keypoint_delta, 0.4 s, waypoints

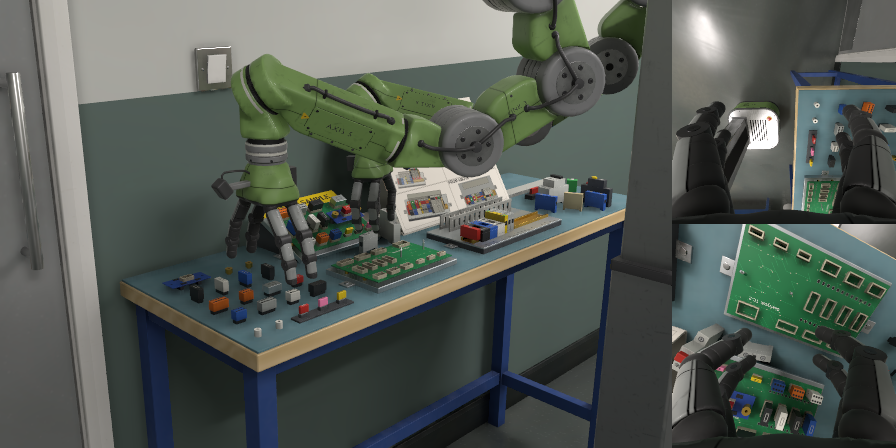R 78 456 1519, 6 100 -3, -40 0 -92, 70, tips 18 -43 147, 18 43 147, -18 43 147, -18 -43 147. L -101 382 1072, 0 100 0, -66 0 75, 126, tips 18 74 147, 18 -74 147, -18 -74 147, -18 74 147. Base. Camera 545, 0 29 96, 100 1 0

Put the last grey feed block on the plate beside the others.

R503519549521500487480500501t500500500i500500500m500500500r500500500 L500500500500500500500500500
